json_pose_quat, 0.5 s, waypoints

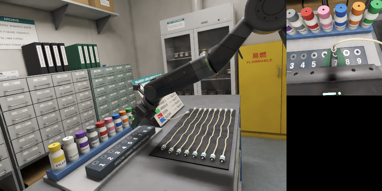R 762 -48 98, 67 0 -74, -1 -100 0, 14. Base. Camera 331 519 356, 53 -82 -19, -85 -52 -13
{"arm": {"position": [0.762, -0.048, 0.098], "rotation": [0.002, 0.933, -0.003, 0.360], "gripper": 0.014}, "base": [0.000, 0.000, 0.000]}

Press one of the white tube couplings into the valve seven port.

{"arm": {"position": [0.761, -0.049, 0.075], "rotation": [0.001, 0.933, -0.004, 0.359], "gripper": 0.000}}
